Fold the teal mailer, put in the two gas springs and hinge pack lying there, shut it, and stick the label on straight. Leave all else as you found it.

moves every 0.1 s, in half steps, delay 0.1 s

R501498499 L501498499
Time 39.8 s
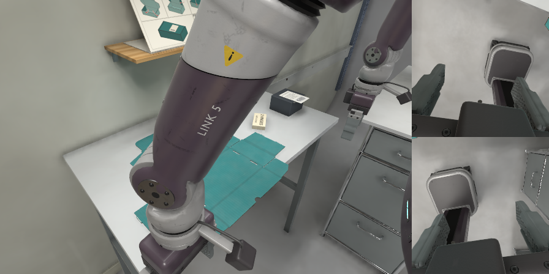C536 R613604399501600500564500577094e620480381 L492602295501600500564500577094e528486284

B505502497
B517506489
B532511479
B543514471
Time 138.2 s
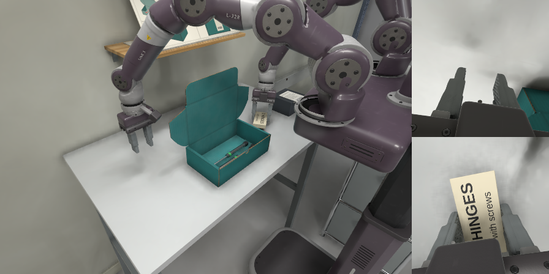C536 R562635474493597478404500530054e596524465 L450618400502600499574500568040e499513388

R519426422499530502500
R512436408498532499500
R499444403498532499500
R479452403497532500500
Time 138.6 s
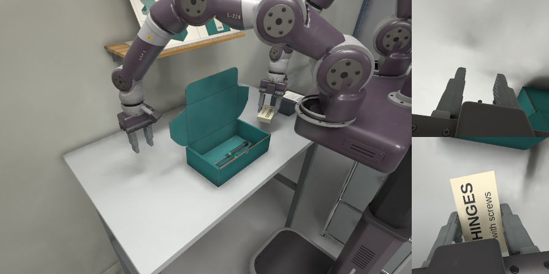C536 R564621458488597480413499549054e603508454 L450617400502600499574500568040e499513388

R462458406497528500500
R445468409497524500500
R434480413497520500500
R424494421496516502500
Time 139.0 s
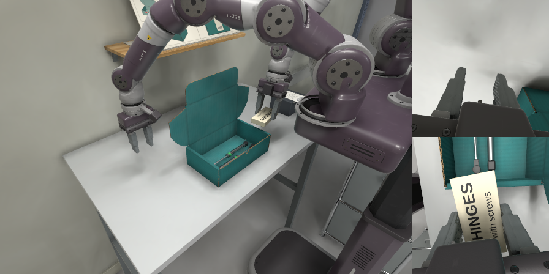C536 R553613437485597483425500566054e600500440 L450617400502600499574500568040e499513388

R416502425496512502500
R414506428499508502500
R414510431499508502500
R416520435498508503500
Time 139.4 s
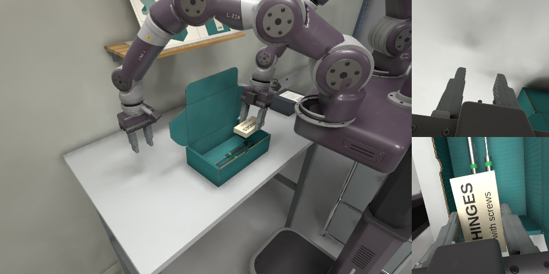C536 R535615423484597484430500571054e588505432 L450617400501600499574500568040e499512388

R424534441498506503500
R454564462
R482586484500502503500
R498578496
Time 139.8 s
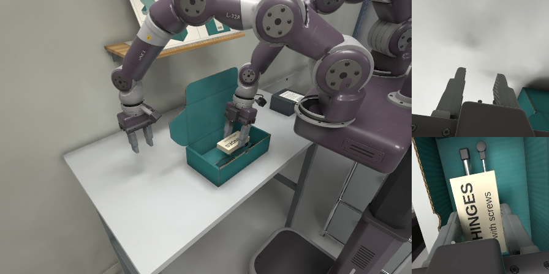C536 R525626415483597484432500573054e580514427 L450617400501600499574500568040e499512388

R501550498
R503524500
hold
hold
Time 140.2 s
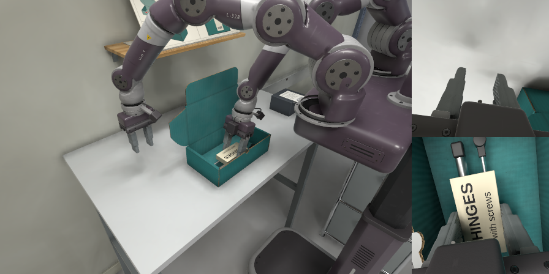C536 R524635414482597484432499574054e576524427 L450617400502600499574500568040e499512388

hold
R503498500500500500513
hold
hold
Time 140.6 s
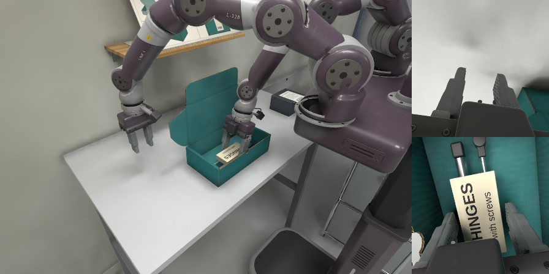C536 R524635414482597484432500574067e576524427 L450617400502600499574500568040e499512388

hold
R503492500
R503462500
R503430500
R503412500
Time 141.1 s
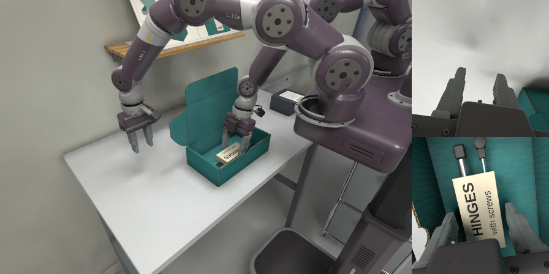C536 R524631414482597484432499574067e577522427 L450617400502600499574500568040e499512388

R503414500
R503444500
R504480501498500499500
hold
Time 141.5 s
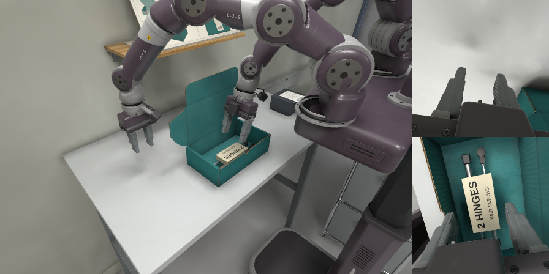C536 R524617414482597484432499574067e582510427 L450617400502600499574500568040e499513388

R502498501
hold
B496505500
B489514500
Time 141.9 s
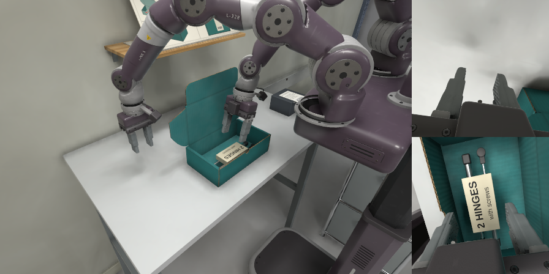C536 R524617414482597484432500574067e581510427 L450617400502600499574500568040e499512388

B480524500
B472533501
B466541501
B462547501
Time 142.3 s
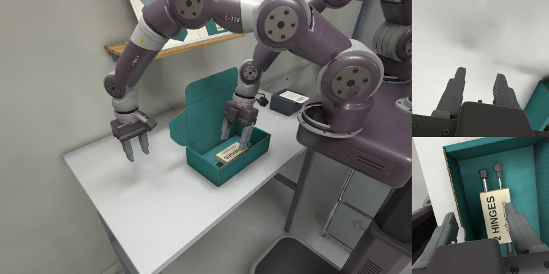C536 R522617397482597483432500574067e579510410 L448617383501600499573500568040e497512370

B459550501
B458551501
B459550501
B462547501
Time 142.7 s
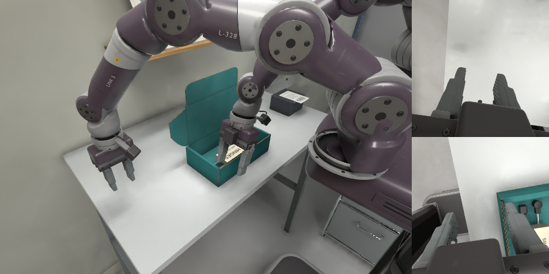C536 R518617373482597484432500573067e576510390 L444617358502600499573500568040e494513350

B466542501
B472534501
B479525500
B488515500
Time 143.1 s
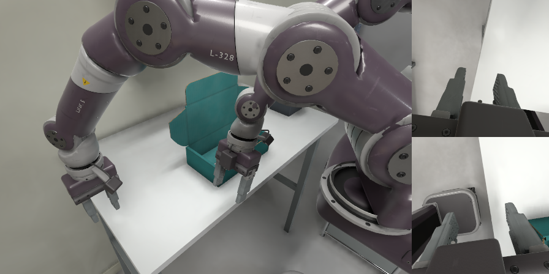C536 R515617351482597484432500573067e572510367 L441617336502600499573499568040e490512327

hold
hold
hold
hold
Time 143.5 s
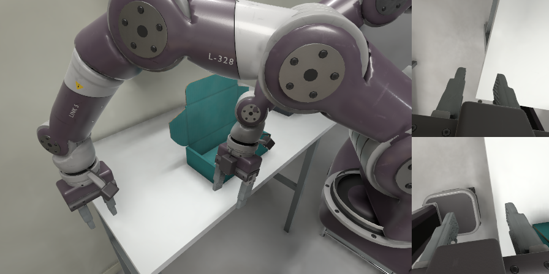C536 R514617350482597483432500573067e571510363 L440617335502600498573500568040e490512323

hold
hold
hold
hold
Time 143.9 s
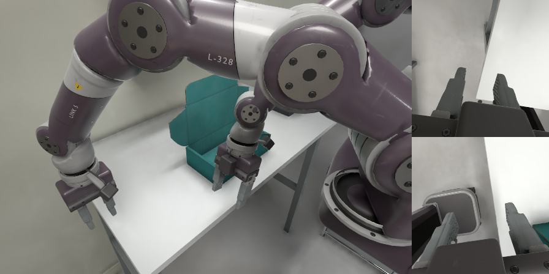C536 R514617349482597484432500573067e571510362 L440617334502600499573500568040e489512322

hold
hold
R514484542500512500497 L517486525502512501503
R525468585501522498493 L531474550506526502507
